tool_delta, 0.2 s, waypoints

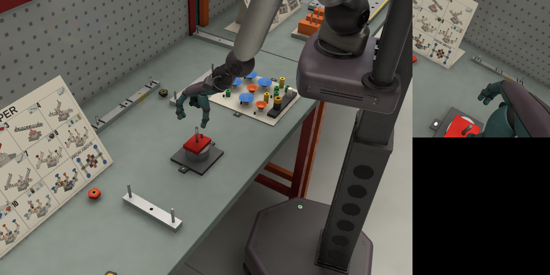R -44 770 976, -13 98 -17, -83 -1 56, 62, tips 15 8 125, 23 86 126, 7 84 125, -10 40 66, -22 39 60. Base. Camera 909, 0 65 76, 100 0 0

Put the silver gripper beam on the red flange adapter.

R493565478500495500492t500504500i500497500m500495500r500501500l501500500 B500500500
